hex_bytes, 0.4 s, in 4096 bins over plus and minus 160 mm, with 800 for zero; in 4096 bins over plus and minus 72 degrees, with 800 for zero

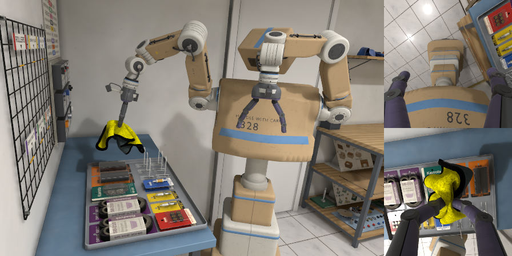R -267 294 1010, -23 97 -10, -19 5 98, 4, tips 0 -10 145, 0 11 146. L 249 227 851, 0 100 0, -99 0 15, 126, tips 0 75 146, 0 -74 147. Base. Camera 566, 2 28 96, 100 -7 0

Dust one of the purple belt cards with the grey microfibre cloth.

80180080A800800800FFF8008008008008008007FF7FE8008008008000008008008008008008007FD8008ED
